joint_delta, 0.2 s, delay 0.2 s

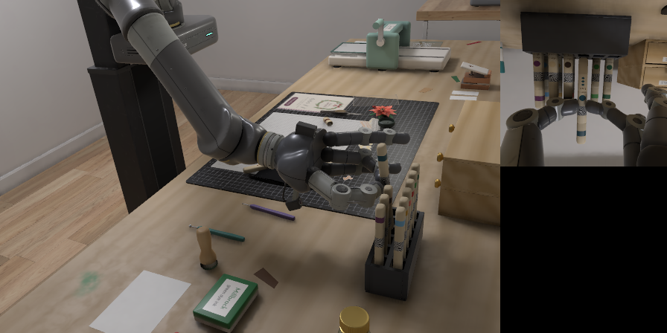R joints 61 78 35 64 -76 -40 -49, 831 -446 137, 98 5 -19, -4 100 1, 9, tips 0 -20 158, 30 106 170, 0 13 161, -30 106 170. Torso joints 737. Camera 985 -1066 522, -47 75 -47, 87 48 -11

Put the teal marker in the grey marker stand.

R503513508503525505471491t500502498i500500500m500496498r500500500
